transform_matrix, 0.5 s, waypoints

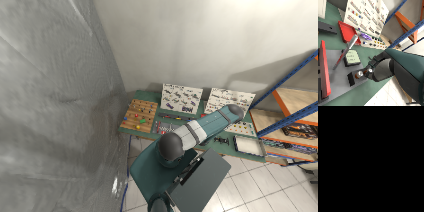R -32 -429 60, -2 -12 -99, -26 -96 12, 5, tips 14 37 124, 23 58 125, 6 57 125. Base. Camera -4 125 1053, 45 -38 -81, -65 -76 0
matrix: 0.966 -0.258 -0.019 -0.032 -0.258 -0.958 -0.121 -0.429 0.013 0.122 -0.992 0.060; gripper: 0.005; thumb: 0.014 0.037 0.124; index: 0.023 0.058 0.125; middle: 0.006 0.057 0.125
base: 0.000 0.000 0.000

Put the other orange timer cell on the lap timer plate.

matrix: 0.966 -0.259 -0.020 -0.032 -0.260 -0.958 -0.121 -0.430 0.012 0.123 -0.992 0.053; gripper: 0.000; thumb: 0.015 0.048 0.121; index: 0.023 0.051 0.123; middle: 0.006 0.051 0.122
